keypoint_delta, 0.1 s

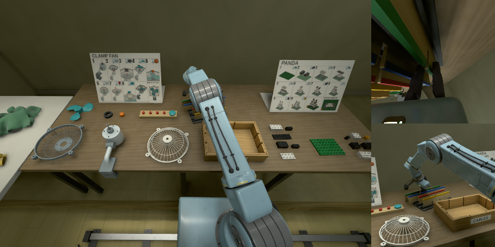R 109 620 744, 38 91 19, -27 -9 96, 18. Camera 674, 0 76 65, 100 0 0

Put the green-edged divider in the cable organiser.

R500500500495498517505502483
